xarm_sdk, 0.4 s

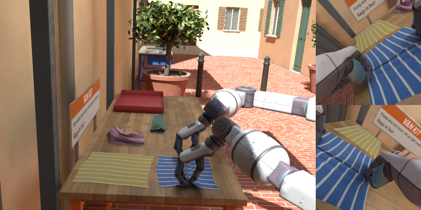R 814 -128 869, 0 0 -100, 100 -1 0, 0, tips 22 56 150, 30 68 153, 6 69 152. L 822 114 869, 0 1 -100, -100 5 0, 0, tips 22 -53 150, 30 -70 153, 6 -69 151. Base. Camera 963 1219 1459, -1 -97 -26, -100 -1 4
right.set_servo_cartesian([814.0, -127.6, 868.6, 179.8, 0.0, 89.3])
right.set_gripper_position(0)
right.move_thumb(22.0, 56.0, 149.6)
right.move_index(30.0, 67.9, 152.7)
right.move_middle(5.8, 69.1, 152.5)
left.set_servo_cartesian([821.9, 114.0, 869.3, -179.9, 0.4, -92.9])
left.set_gripper_position(0)
left.move_thumb(22.4, -53.2, 150.1)
left.move_index(29.7, -70.1, 152.8)
left.move_middle(6.5, -69.2, 151.5)
base.move(0.0, 0.0, 0.0)

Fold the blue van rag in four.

right.set_servo_cartesian([814.5, -128.3, 866.6, 179.9, 0.1, 89.3])
right.move_thumb(24.1, 70.8, 142.5)
right.move_index(28.9, 55.8, 147.7)
right.move_middle(6.5, 63.7, 150.1)
left.set_servo_cartesian([823.2, 113.7, 867.3, -180.0, 0.5, -92.9])
left.move_thumb(24.4, -70.7, 143.1)
left.move_index(29.5, -56.0, 148.0)
left.move_middle(6.4, -66.3, 150.5)
base.move(0.1, -0.1, 0.0)
